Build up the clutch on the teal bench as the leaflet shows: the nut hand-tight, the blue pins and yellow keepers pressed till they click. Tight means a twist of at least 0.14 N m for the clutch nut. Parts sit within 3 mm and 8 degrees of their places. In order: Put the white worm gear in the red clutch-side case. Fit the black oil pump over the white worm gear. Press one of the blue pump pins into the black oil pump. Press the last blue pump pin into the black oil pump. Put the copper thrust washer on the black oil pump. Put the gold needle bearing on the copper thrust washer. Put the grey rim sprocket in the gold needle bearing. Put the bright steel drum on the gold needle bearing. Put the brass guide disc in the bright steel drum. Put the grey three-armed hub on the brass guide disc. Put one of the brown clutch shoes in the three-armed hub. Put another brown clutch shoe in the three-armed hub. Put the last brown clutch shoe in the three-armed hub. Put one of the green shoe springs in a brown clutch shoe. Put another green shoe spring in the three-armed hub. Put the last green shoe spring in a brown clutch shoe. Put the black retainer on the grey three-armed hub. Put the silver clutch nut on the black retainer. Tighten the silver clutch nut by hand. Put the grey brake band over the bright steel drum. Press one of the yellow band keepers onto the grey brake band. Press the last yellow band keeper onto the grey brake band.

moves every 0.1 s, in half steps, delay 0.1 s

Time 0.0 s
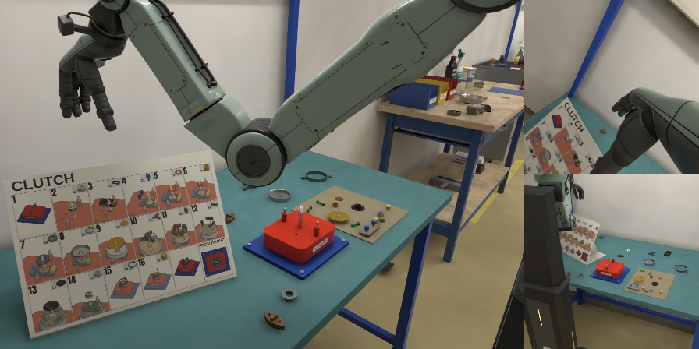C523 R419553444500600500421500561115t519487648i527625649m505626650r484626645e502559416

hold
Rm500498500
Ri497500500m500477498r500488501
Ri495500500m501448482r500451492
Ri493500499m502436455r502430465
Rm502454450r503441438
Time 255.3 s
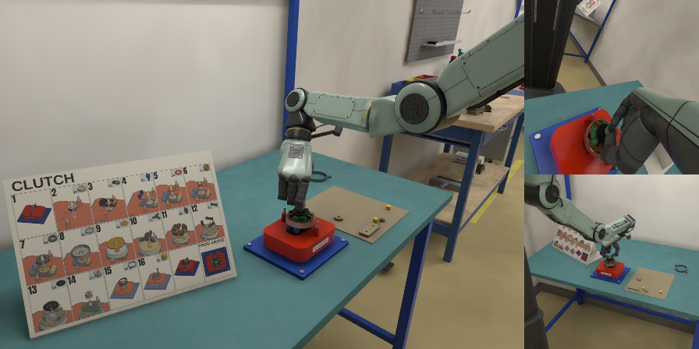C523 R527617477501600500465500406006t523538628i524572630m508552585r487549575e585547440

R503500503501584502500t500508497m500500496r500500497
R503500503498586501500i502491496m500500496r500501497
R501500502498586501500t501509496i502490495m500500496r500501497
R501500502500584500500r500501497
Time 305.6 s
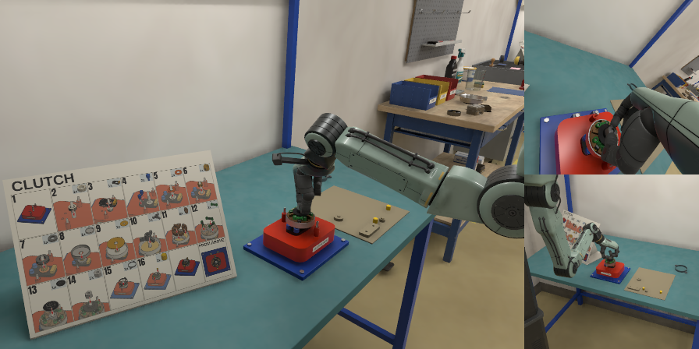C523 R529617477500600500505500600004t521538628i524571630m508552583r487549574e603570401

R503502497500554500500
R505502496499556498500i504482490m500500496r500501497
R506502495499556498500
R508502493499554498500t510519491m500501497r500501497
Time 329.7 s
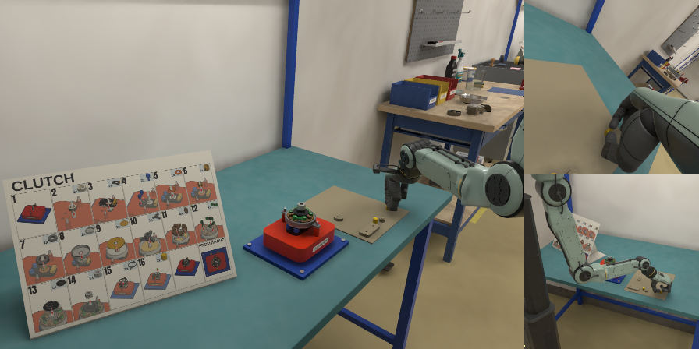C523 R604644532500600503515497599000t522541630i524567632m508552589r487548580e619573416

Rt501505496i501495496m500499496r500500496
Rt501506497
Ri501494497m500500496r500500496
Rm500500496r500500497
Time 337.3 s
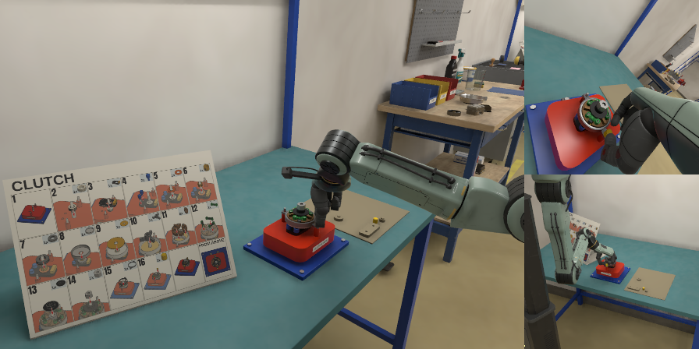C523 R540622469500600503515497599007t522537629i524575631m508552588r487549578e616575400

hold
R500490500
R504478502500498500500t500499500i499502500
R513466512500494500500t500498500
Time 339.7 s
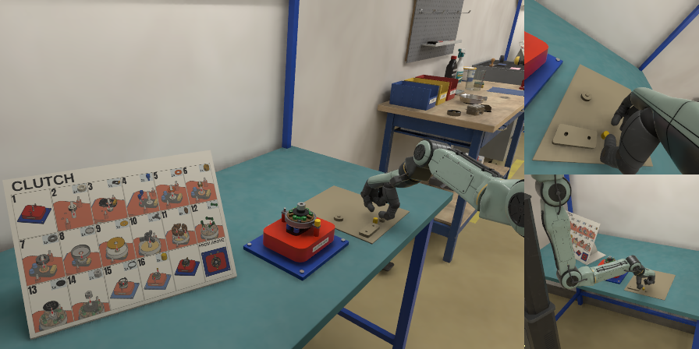C523 R588639512498600503454497589010t522535629i523577631m508553590r487548579e622575401

hold
hold
hold
R500510503
R500520503500498500500
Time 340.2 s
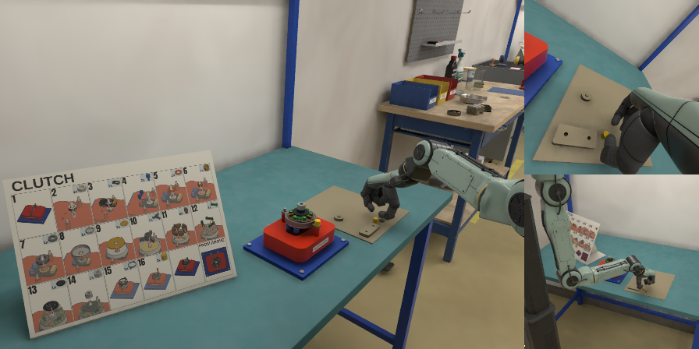C523 R588640512498600503454497589010t522535629i523577631m508553590r487548579e622575401

R501520502
R501516502
R500508500
hold
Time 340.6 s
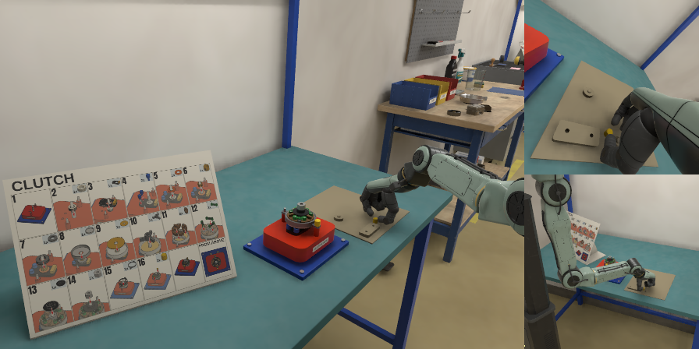C523 R589644512498600503453497588010t522535629i523577631m508553590r487548579e622575402

hold
R500500500t500502500i500498500
Rt501505500i501494500
hold
Ri501494500
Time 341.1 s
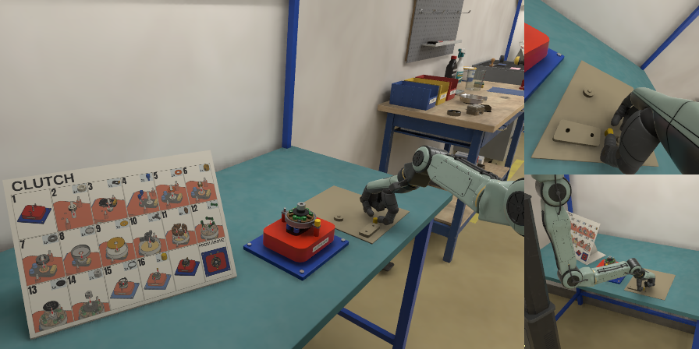C523 R588644512498600503453497588005t522539629i524573631m508552590r487548579e622575402

Rt500501500i501494500
Rt499501500i500494500
Rt499503500i500494500
Rt500500499i500499499
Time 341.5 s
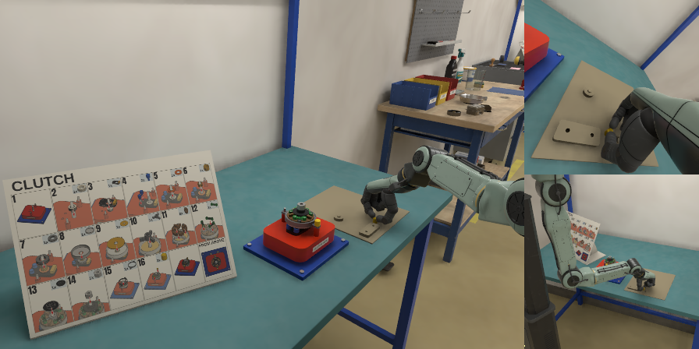C523 R588644512498600503453497588000t522540629i524567632m508552590r487548579e622575402

Rt501503497i501497497m500500499r500500499
Rt501505496i501496496m500499496r500500496
Rt501506497i501495497
Rt501507497i501494497m500500496r500500496
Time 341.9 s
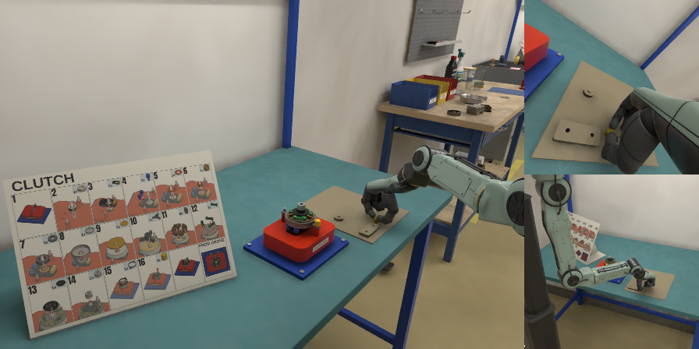C523 R588644512498600503453497588000t522540629i525567631m508552587r487548577e622575402

Rm500500496r500500497
Rm500500496r500500497
Rm500500496r500501497
R500498500
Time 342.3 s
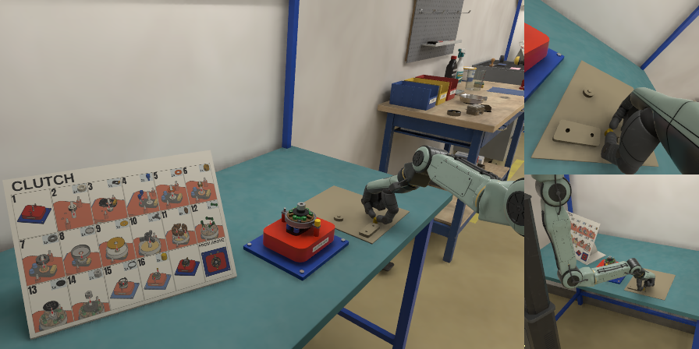C523 R588644512498600503453497588000t523540629i525567631m508552582r487548573e622575402

R500492500m500500496r500501497
R500484500
R500476500m500501497r500501497
R496468498500502500500
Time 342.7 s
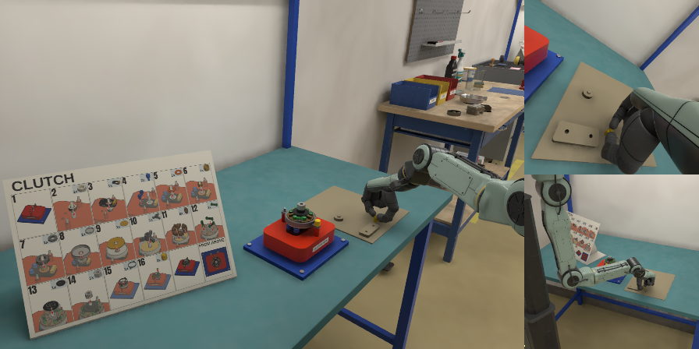C523 R589641512498600503453497588000t523540629i525567631m508552578r487550569e622575402

R481454493500508500500
R461442486500514500500m500501499r500502499
R441446477499520498500
R426456472499524498500
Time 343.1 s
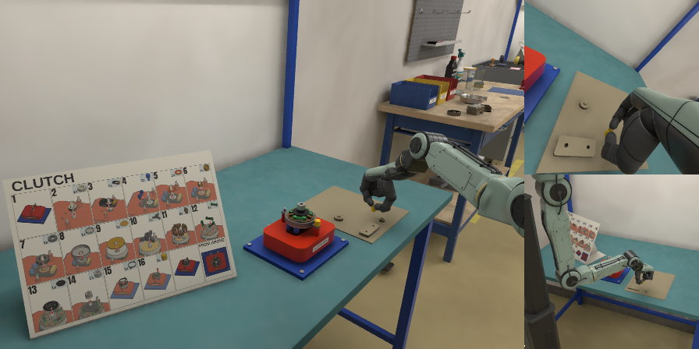C523 R583630510499600503461497592001t523540629i525567631m508554576r487551567e622575399

R419460470500528500500
R416462469498530501500
R413462469498530501500
R412460468500530500500
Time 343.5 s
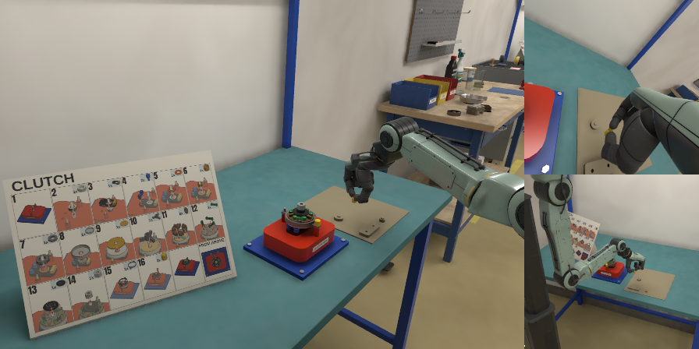C523 R564621503500600503482497598001t523540629i525567631m508554576r487552567e620575401

R410460466500530500500
R408460466498532501500
R409460468498532501500
R409462468497530500500
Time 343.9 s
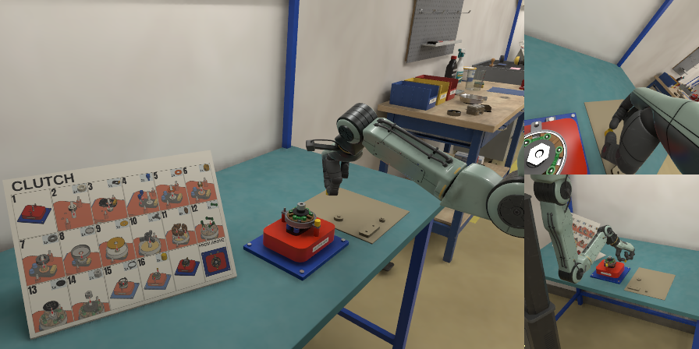C523 R544612495500600504506496600001t523540629i525567631m508554576r487552567e609573408

R410480466497530500500
R413504466497530500500
R430528473497524500500
R452544484498516501500
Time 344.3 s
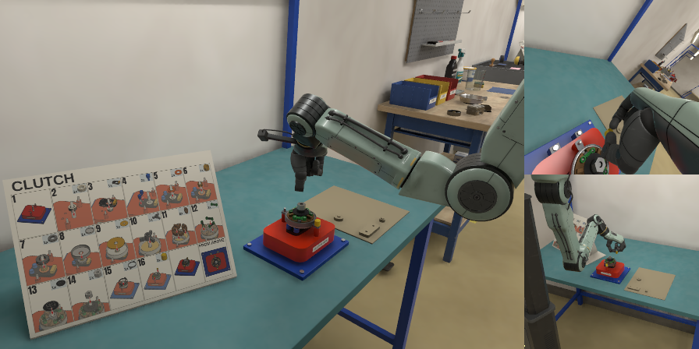C523 R527609488501600504527496596001t523540629i525567631m508554576r487552567e595570413

R475542492498508501500
R492528497
R500514500
hold
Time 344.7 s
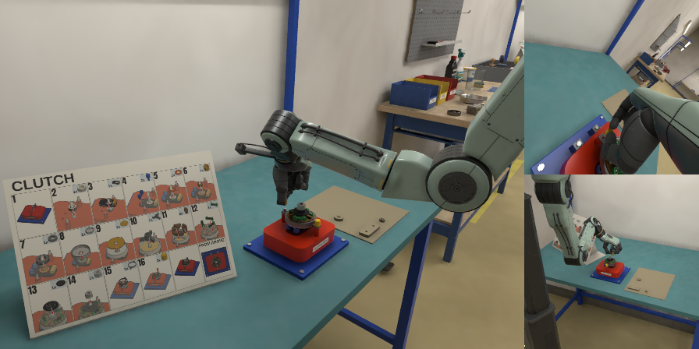C523 R520618485502600503535497594001t523540629i525567631m508554576r487552567e589568414

hold
hold
hold
hold
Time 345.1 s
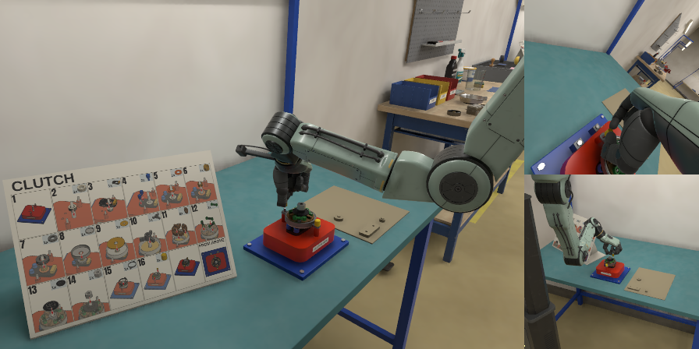C523 R520618485501600503534497594001t523540629i525567631m508554576r487552567e589568414

hold
hold
R501504502
R501510502
R500516500
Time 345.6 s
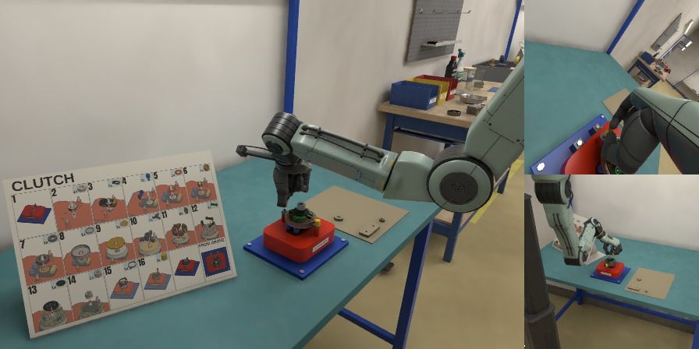C523 R520619486501600503534497594001t523540629i525567631m508554576r487552567e589568414

R500518500
R500516500
hold
R502502499
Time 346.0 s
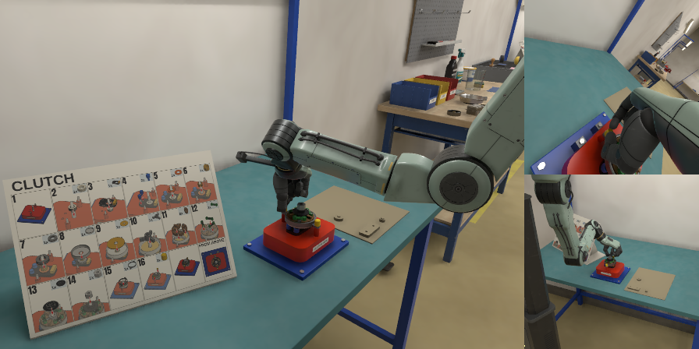C523 R520622486501600503534497594001t523540629i525567631m508554576r487552567e590568414

hold
hold
R500506500t500508497i501492496
R500512500t501510496i502491495
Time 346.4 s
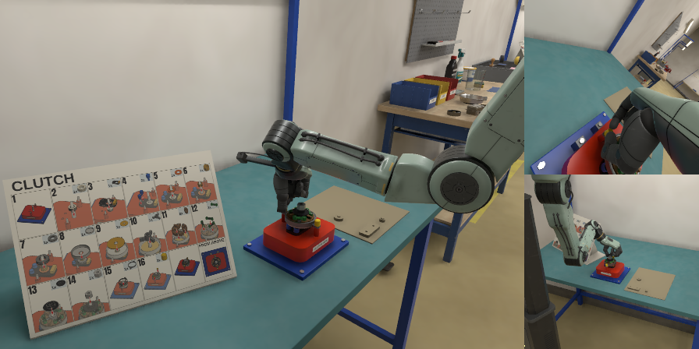C523 R520622485501600503534497594001t523540629i525567631m508554576r487552567e590568414

R500516500t501510496
R502520499
Ri501491496
hold
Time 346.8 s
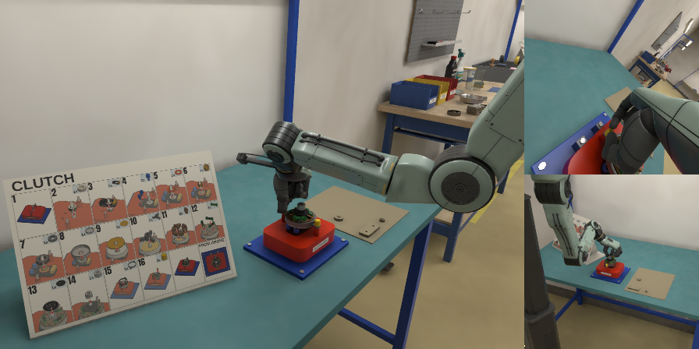C523 R520623485500600503534497594001t522540628i525567630m508554576r487552567e590568414

R501510502
R503504500
R502498499
R502494499
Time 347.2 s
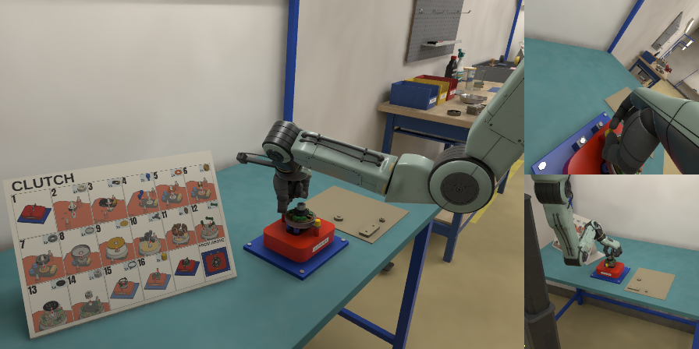C523 R520623486501600503534497594001t521540629i525566631m508554576r487552567e590568414

hold
hold
Rt502507497i501493497
Rt501502499i501498499
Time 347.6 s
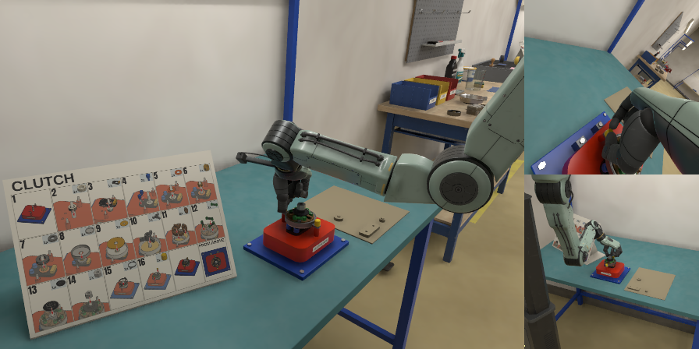C523 R520623486501600503534497594001t521540629i525566631m508554576r487552567e590568414

Rt500499500i500500499
Ri500501500
Rt500498500i500501500
R500498500i500502500
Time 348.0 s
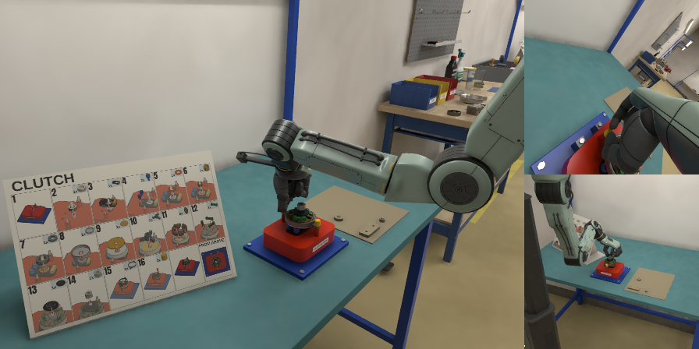C523 R520622485501600503534497594002t522540629i525567631m508554576r487552567e590568414

Rt500497500i499506500m500499504r500498504
Rt500496500i499508500m500498508r500498506
Rt500498500i499506500m500498509r500499506
Rt501500500m499500507r500499507
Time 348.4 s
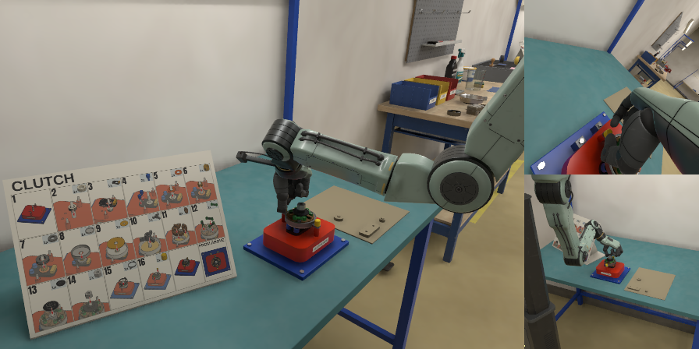C523 R520622485501600503534497594008t522536629i524574631m508552582r487550572e590568414

Rt501502500m499501505r500499506
Ri500500499m500501504r500498505
hold
hold
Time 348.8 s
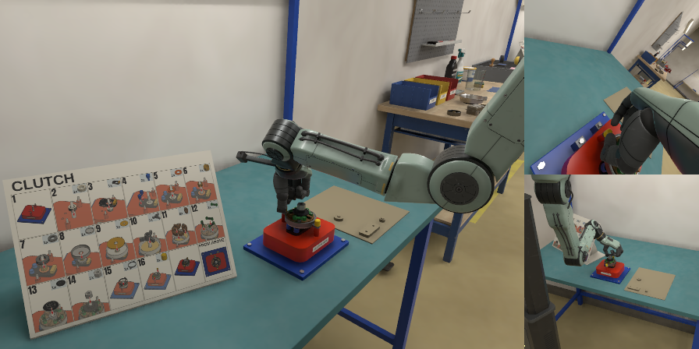C523 R520622485501600503534497594007t523538629i524575630m508553589r487548579e590568414

hold
R500490500
R503476497t500497499i500502500
R508456485500496500500t500493500i499506500
R515442471500490500500t500491500i499509500
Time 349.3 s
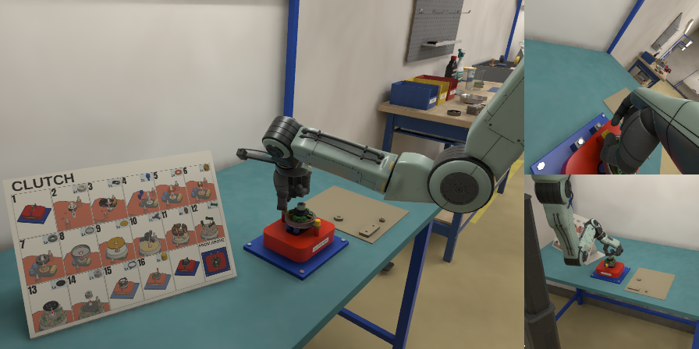C523 R521618485501600503534497594009t523536628i524576630m508553589r487548579e591569413

R523436456500482500500t500491502i499508500
R528436444500478500500t500495500
R530438440500478500500
R530442443499478498500i500501500
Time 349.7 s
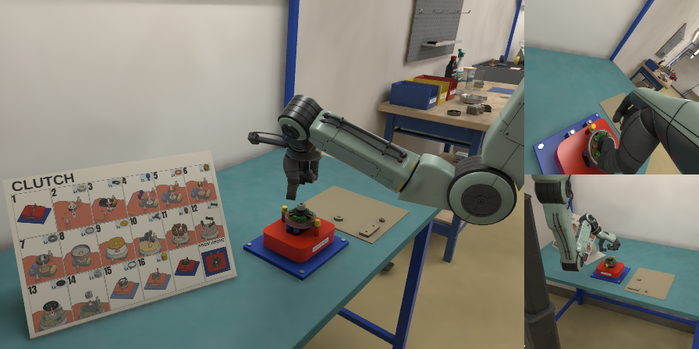C523 R526604475500600504521497598023t522527629i522585630m508553589r487548579e601572407

R525450452499482498500
R520460462499486498500
R512472474499488498500
R507484484
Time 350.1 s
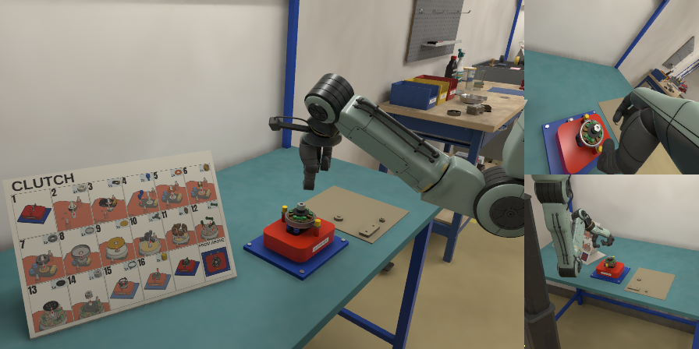C523 R531593465500600504508496600023t522527629i522586630m508553589r487548579e606574403

R503494492499498498500
hold
hold
hold
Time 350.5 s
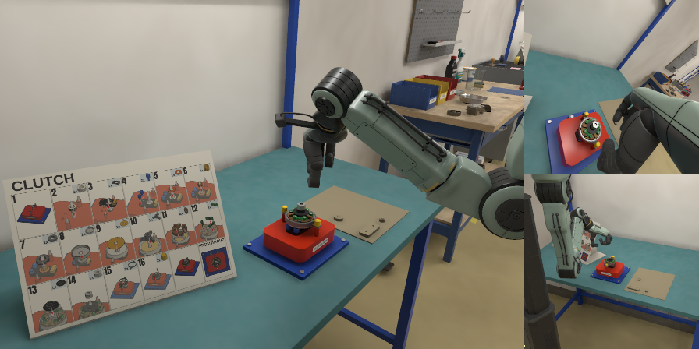C523 R532592463500600503506497600023t522527629i522586630m508553589r487548579e607574403

hold
hold
hold
hold
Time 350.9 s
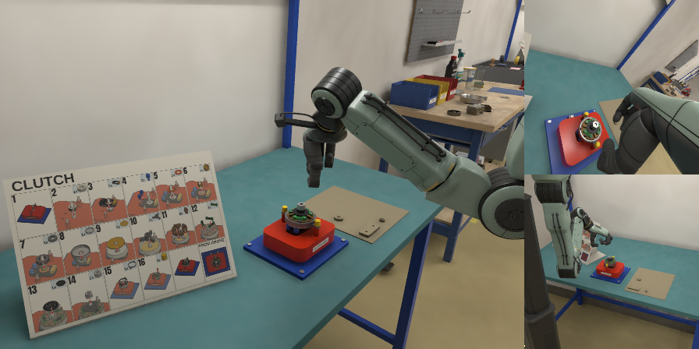C523 R532592463500600503506497600023t522527629i522586630m508553589r487548579e607574403

hold
hold
hold
hold
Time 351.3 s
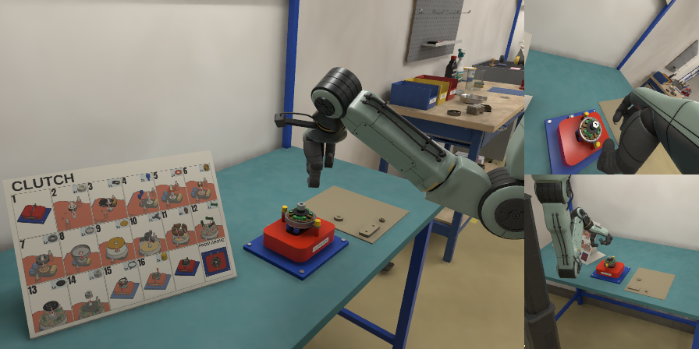C523 R532592463500600503506497600023t522527629i522586630m508553589r487548579e607574403

done
